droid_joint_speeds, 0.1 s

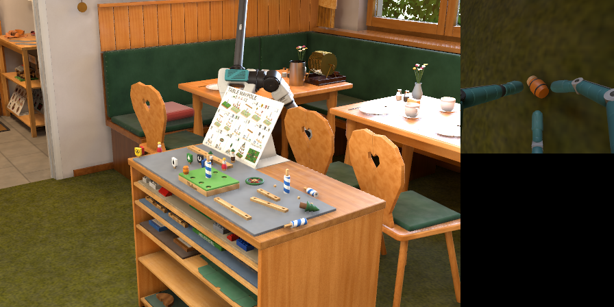R joints 45 39 -85 39 -123 -29 12, 525 -322 42, 67 24 -71, -67 -23 -71, 42, tips 0 -28 199, 24 13 199, -23 14 199. Torso joints 31. Base. Camera -3251 -505 1628, 93 15 -32, 16 -99 0

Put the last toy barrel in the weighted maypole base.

[0.13, -0.28, -0.15, -0.46, -0.18, -0.07, 0.33, 0.76, 0.000, 0.000, 0.000, 0.000, 0.000, 0.000, 0.000, 0.000, 0.000, 0.000, 0.000, 0.000, 0.00]
